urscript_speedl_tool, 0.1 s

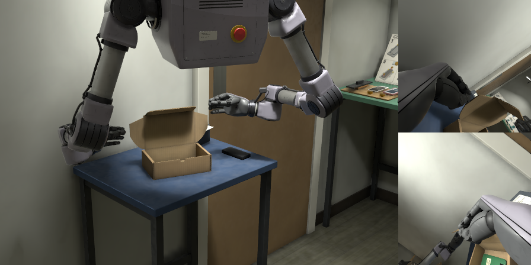R 50 556 1955, -83 -8 -55, -55 -9 83, 0, tips 14 39 124, 21 49 125, 5 49 125, -11 51 122, -29 52 109. L -276 651 1899, 90 0 44, 44 0 -90, 0, tips 15 -41 124, 21 -51 125, 5 -50 125, -11 -51 122, -29 -52 109. Base. Camera 796, 0 33 95, 100 0 0

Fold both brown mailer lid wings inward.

speedl(in_tool([-0.151, 0.049, -0.142, -0.45, -0.15, 0.12]), a=5) # right
rq_move(255) # right
set_thumb([0.000, 0.000, 0.000]) # right
set_index([0.000, 0.000, 0.000]) # right
set_middle([0.000, 0.000, 0.000]) # right
set_ring([0.000, 0.000, 0.000]) # right
set_little([0.000, 0.000, 0.000]) # right
speedl(in_tool([0.000, 0.000, 0.000, 0.00, 0.00, 0.00]), a=5) # left
rq_move(255) # left
set_thumb([0.000, 0.000, 0.000]) # left
set_index([0.000, 0.000, 0.000]) # left
set_middle([0.000, 0.000, 0.000]) # left
set_ring([0.000, 0.000, 0.000]) # left
set_little([0.000, 0.000, 0.000]) # left
set_base([0.000, 0.000, 0.00])
